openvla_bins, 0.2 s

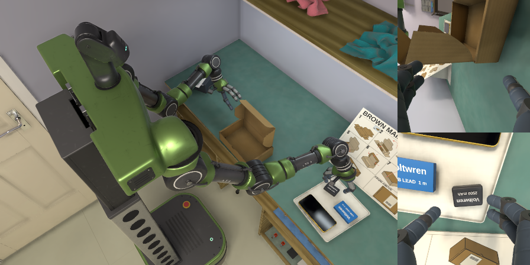R 593 224 1345, 11 57 82, -69 -55 47, 67, tips 0 -43 145, 12 41 147, -12 41 147. L 180 -151 1589, 58 80 -15, -15 29 95, 116, tips 0 67 146, 12 -66 146, -12 -66 146. Base. Camera 2121, -11 -56 -82

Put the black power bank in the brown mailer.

128 128 128 128 128 128 137 128 128 128 128 128 128 128 128 128 151 139 128 119 126 126 234 128 128 128 128 128 128 128 128 128 128 128 128
